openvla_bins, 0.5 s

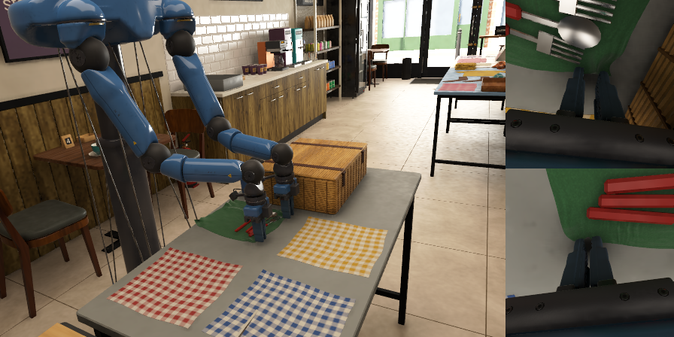R 25 220 1251, 12 94 32, 42 -34 84, 9. L 127 161 1390, 12 94 32, 50 -33 80, 18. Base. Camera 1451, -7 -94 -34

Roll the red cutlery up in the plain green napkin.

131 126 132 128 128 128 0 125 130 124 128 128 128 26 128 128 128
